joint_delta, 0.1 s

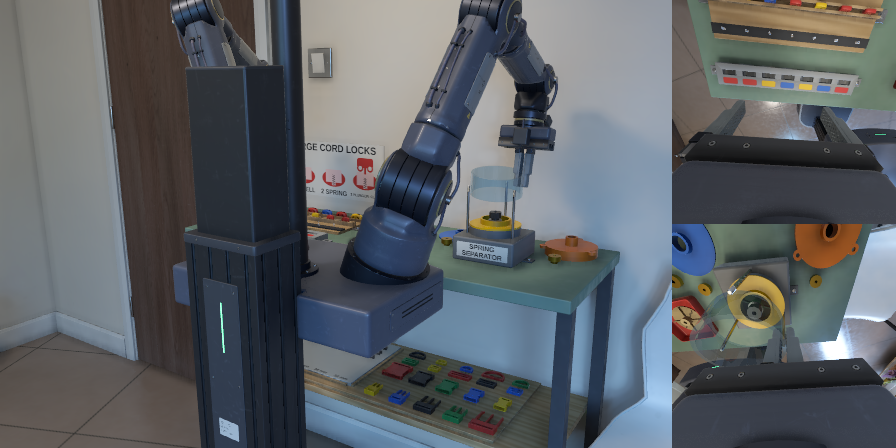R joints -14 29 -19 86 -11 79 2, 458 -251 180, -21 1 -98, 0 -100 -1, 6. L joints 11 1 -16 106 -19 66 -20, 331 415 197, 0 0 -100, 0 -100 0, 110. Torso joints 479. Base. Camera -914 -741 442, 78 57 -24, 58 -81 -2

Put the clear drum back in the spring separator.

R498509498490499512507494 L500500500499500501500500 B500500500
